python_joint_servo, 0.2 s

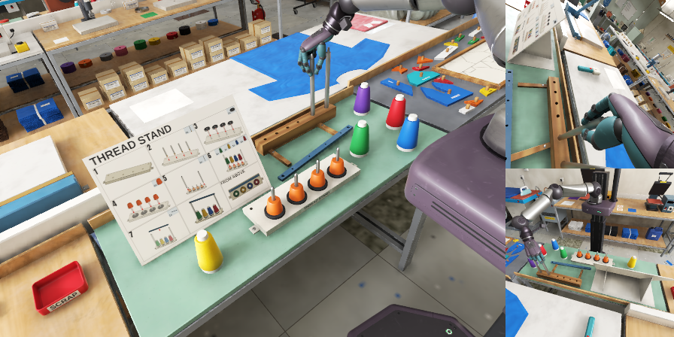R joints 33 85 63 37 -29 61 -70, 746 -87 213, 0 0 -100, 54 84 0, 6, tips 14 35 124, 24 54 126, 6 59 125, -10 41 58, -21 40 53. Torso joints 846. Base. Camera -110 528 690, 71 -29 -64, -46 -88 -11
arm.servo_j([0.580, 1.481, 1.098, 0.647, -0.513, 1.067, -1.227])
arm.gripper.move(0.006)
arm.move_thumb(0.014, 0.035, 0.124)
arm.move_index(0.024, 0.054, 0.126)
arm.move_middle(0.006, 0.059, 0.125)
arm.move_ring(-0.010, 0.041, 0.058)
arm.move_little(-0.021, 0.040, 0.053)
torso.move(0.846)
base.move(0.000, 0.000, 0.000)

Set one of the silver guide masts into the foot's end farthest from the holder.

arm.servo_j([0.582, 1.460, 1.099, 0.652, -0.509, 1.079, -1.217])
arm.gripper.move(0.000)
arm.move_thumb(0.016, 0.053, 0.118)
arm.move_index(0.022, 0.046, 0.123)
arm.move_middle(0.006, 0.050, 0.121)
arm.move_little(-0.021, 0.041, 0.052)
